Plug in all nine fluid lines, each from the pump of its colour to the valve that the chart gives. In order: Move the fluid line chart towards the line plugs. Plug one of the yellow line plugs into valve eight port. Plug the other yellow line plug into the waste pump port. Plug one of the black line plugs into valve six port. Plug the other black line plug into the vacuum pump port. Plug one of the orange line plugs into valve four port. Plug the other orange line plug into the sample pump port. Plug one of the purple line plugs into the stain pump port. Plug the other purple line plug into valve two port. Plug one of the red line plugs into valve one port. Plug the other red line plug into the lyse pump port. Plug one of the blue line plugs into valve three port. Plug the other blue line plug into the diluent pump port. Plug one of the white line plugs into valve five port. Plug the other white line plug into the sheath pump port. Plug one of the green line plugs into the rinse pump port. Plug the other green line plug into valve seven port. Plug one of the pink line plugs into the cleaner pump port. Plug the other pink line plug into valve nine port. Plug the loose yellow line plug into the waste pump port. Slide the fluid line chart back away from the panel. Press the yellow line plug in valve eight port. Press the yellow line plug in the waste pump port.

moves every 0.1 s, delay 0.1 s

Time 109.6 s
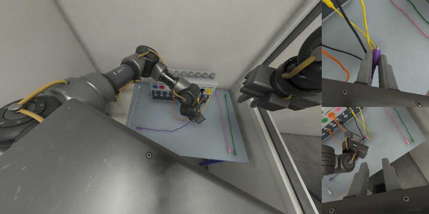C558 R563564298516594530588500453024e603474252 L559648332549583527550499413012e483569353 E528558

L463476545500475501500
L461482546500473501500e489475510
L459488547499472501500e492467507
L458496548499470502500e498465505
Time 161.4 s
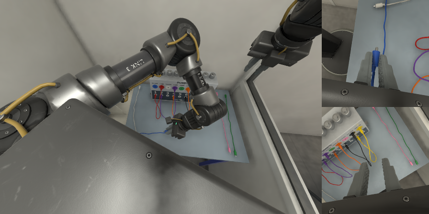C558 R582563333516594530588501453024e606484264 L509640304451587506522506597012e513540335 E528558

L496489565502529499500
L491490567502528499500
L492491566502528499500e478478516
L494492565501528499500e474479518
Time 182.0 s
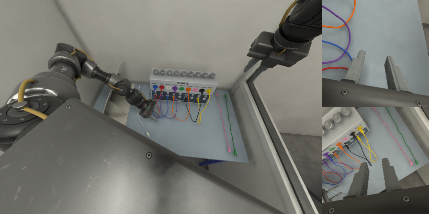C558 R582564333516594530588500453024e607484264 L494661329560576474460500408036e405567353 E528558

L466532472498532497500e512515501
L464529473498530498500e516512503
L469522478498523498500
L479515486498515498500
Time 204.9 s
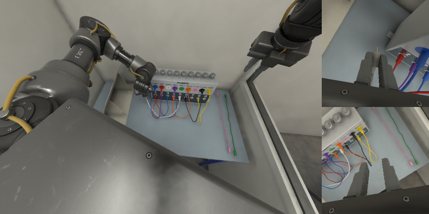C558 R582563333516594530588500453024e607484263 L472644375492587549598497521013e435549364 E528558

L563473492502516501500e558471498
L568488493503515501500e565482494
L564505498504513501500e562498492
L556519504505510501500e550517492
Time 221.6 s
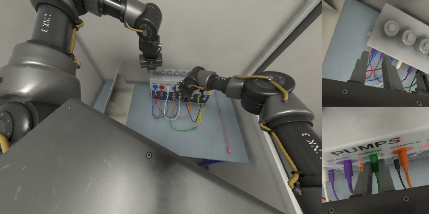C558 R536644378506582557599500490012e574558301 L486606383496593536599499513025e435514359 E528558

R500500500
R500500503
R501500505
R501500507
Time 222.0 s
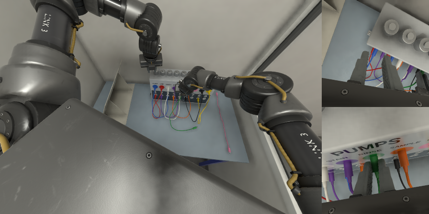C558 R536644379506582556599500490012e573559302 L486606383496593536599499513025e435514360 E528558

hold
hold
R501500504
R501500502
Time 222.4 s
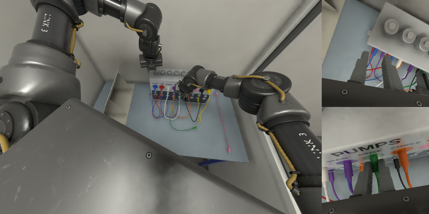C558 R536644379506583556599500490012e572559303 L486606384496593536599499513025e435514360 E528558

R501500501
hold
hold
R500500500500500500500
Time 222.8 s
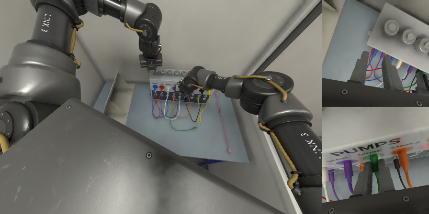C558 R536644378506582556599500490012e573558302 L486606383496593536599499513025e435514359 E528558

hold
hold
hold
hold
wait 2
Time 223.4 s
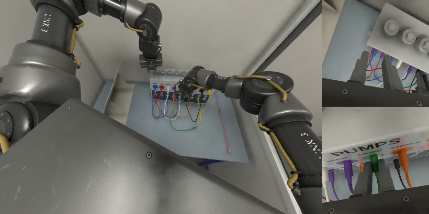C558 R536644378506582556599500490012e573558302 L486606383496593536599499513025e435514359 E528558

hold
R500500500500500500513
hold
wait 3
R500495496501500500500
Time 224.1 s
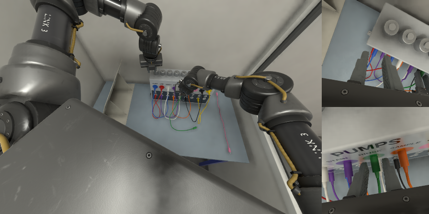C558 R536644378506582556599500490025e573558302 L486606383496593536599499513025e435514359 E528558

R500489492
R503479487500501500500
R507470483497501501500
R513460477495502501500
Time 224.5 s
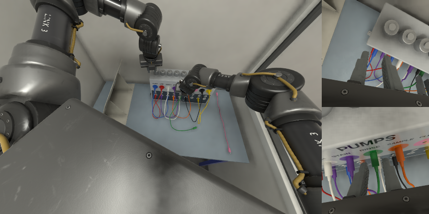C558 R537639375506582557599500489025e576555302 L486606383496593536599499513025e435514359 E528558

R519454470493504501500
R523450464493505501500
R524450461494506500500
R525449460495507500500e524448486 L504502497501503500500
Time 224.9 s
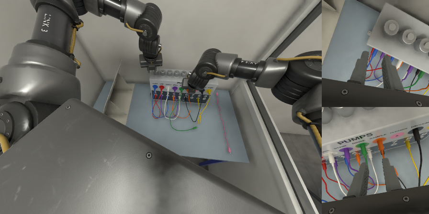C558 R544621363507586550599501484025e587542300 L486606383496593536599499513025e435514359 E528558

R525450460496507500500e517437483 L510506493503507500500
R526451459496507500500e515430477 L519513486505514501500
R525451458497508501500e514433472 L529521480507520501500
R526451458497508501500e516441468 L539527474508526500500
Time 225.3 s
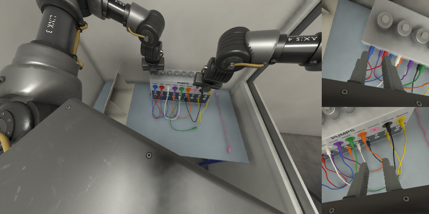C558 R554602347511588545597500476025e595520293 L491610380500592540600500500025e438515360 E528558

R527452458497509501500e513443464 L543531471507529498500
R526452458496509501500e513447461 L544533468505529498500
R525451458495510501500e511447455 L543534467504528498500
R523453459494509501500e511453453 L541534464504527497500
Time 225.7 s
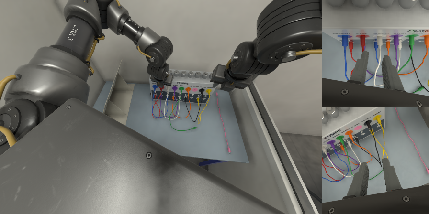C558 R563582331515590541594501465025e601497279 L507622369518588545593500463025e449524362 E528558

R523456459493509502500e513461452 L541535462503527497500
R519463466494507503500e513473460 L541535459503526497500
R514474475495505502500 L540535458503524497500
R508486486497503501500 L540535457503522496500
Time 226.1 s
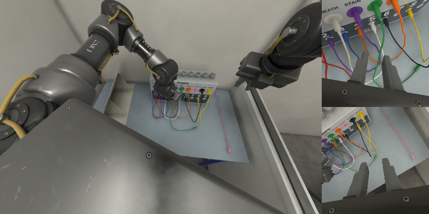C558 R571566317516593533589501455025e606482262 L523636354535585539574500433025e460539364 E528558

R503495495498502501500 L538535457502519494511e517547493
L537536458502517493500
L536536460503514492500
L536538464504511492500e514550486
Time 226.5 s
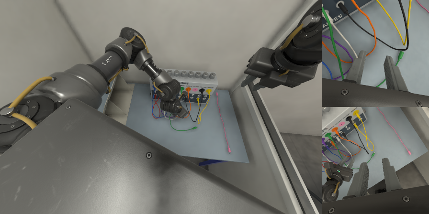C558 R573564314516594531588501453025e608480257 L538650336550581531555498416036e468557361 E528558

R500499499 L537541467505509493500e515553481
L536544474506509494500e508557478
L532544483506510495500e500557477
L525540491505509494500e496548479
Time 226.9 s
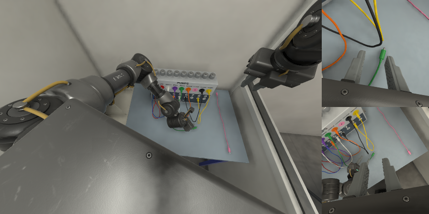C558 R573564314516594531588501453025e607480257 L552666325560574529543500410036e474578354 E528558

L517530497503508494500e495534484
L510519499502506495500e495521490
L505508501
hold
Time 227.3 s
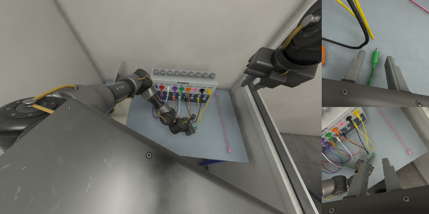C558 R573564314516594531588501453025e608480257 L559677323567569526535502406036e473593347 E528558

hold
hold
hold
hold
hold
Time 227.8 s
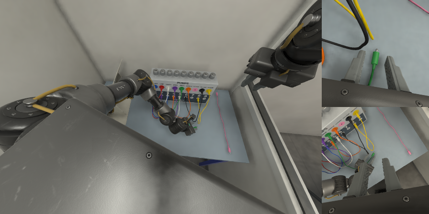C558 R573564314516594531588501453025e608480257 L559677323568569526534502406036e472593347 E528558

R500500500
hold
L499500500
hold
hold
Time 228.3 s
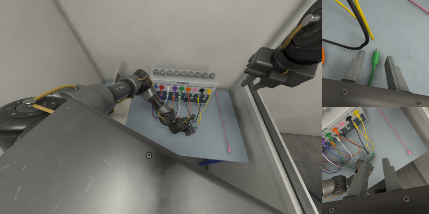C558 R573564314516594531588501453025e608480257 L559677323568569526534502406036e472593347 E528558

L503500498499501500486
R500500500 L505501497498501500500e496505498
L507505498e495511495
L505510500e496513493
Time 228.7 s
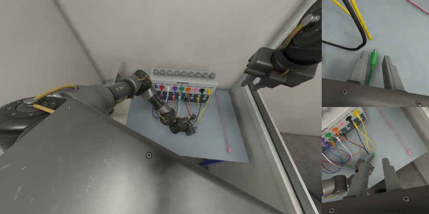C558 R573564315516594531588501453025e608480257 L560677322568569524534500406022e472594347 E528558

L505512501e500510493
L503512501
L502509500
L501507500
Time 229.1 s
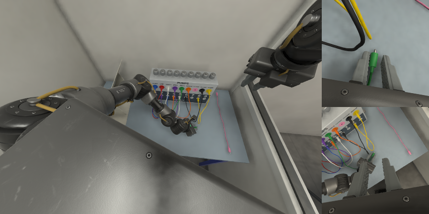C558 R573564315516594531588501453025e608480257 L562682323568569524534500406022e472598344 E528558

L500503499
L500502498
L501500496
L501500496
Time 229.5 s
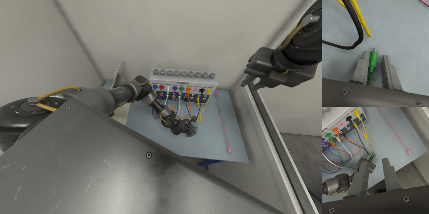C558 R573564315516594531588501453025e608480257 L562683322568569524534500406022e472599343 E528558

L501499497500501500500
hold
hold
hold
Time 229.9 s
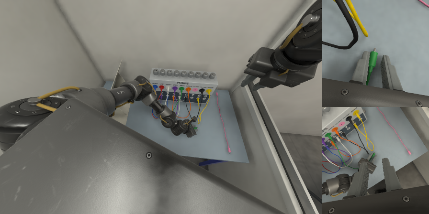C558 R573564315516594531588501453025e608480257 L562683321568569524533500406022e472599343 E528558

L500500500500500500492
hold
hold
hold
L500501500
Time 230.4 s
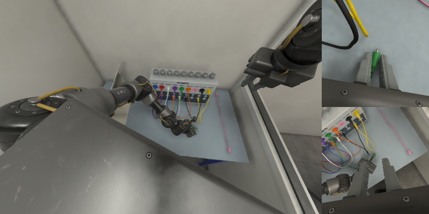C558 R573564315516594531588501453025e608480257 L562683321568569524533500406014e472599343 E528558

L500503500
L499504500500500500497
L499504499
L499505500
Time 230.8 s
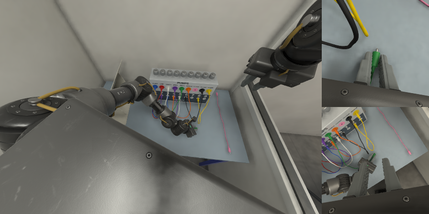C558 R573564315516594531588501453025e608480257 L563683322568569524533500406013e473600343 E528558

hold
L500503500500500500493
L500503500500500500493
L500503500500500501494
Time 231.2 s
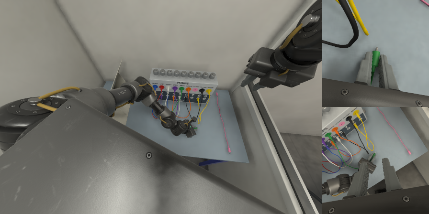C558 R573564315516594531588501453025e608480257 L563684322569569524533500406013e473600342 E528558

hold
hold
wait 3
L500492499499500502500
L500480499498500504500
